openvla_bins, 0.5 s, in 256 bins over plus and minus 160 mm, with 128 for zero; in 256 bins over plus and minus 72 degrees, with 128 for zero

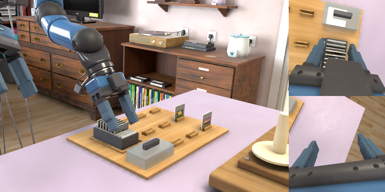R -229 -13 583, 45 89 -7, -14 -1 -99, 94. L -52 65 818, 41 91 -11, -65 20 -73, 59. Camera 378, 4 -95 -30

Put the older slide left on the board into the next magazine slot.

128 128 128 128 128 128 255 162 102 159 127 128 127 161
